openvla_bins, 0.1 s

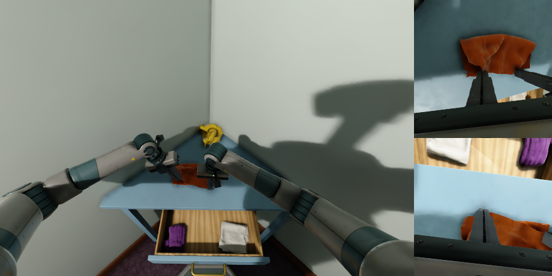R 15 230 835, -7 66 75, -100 -8 -2, 2. L -133 181 823, 34 60 73, 94 -29 -20, 2. Base. Head 0 49. Camera 1596, 0 -66 -75

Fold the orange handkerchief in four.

129 125 126 129 126 130 0 128 128 128 128 128 128 1 128 128 128 128 128
